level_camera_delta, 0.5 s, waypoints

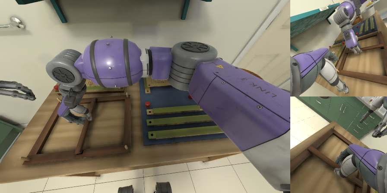R -232 351 178, 25 97 1, -95 25 -16, 13, tips 16 34 124, 23 63 125, 6 62 125, -10 43 56. L -425 260 173, 12 98 13, -70 18 -70, 92, tips 15 7 124, 21 -100 126, 4 -100 125, -12 -101 122. Base. Head -5 50. Camera 384, 0 77 64, 100 0 0

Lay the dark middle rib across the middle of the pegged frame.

R498508502503500503487t500511497i500496499m500494498r500499501 L500500500500500500499i500501500m500499500r500500500 E500500
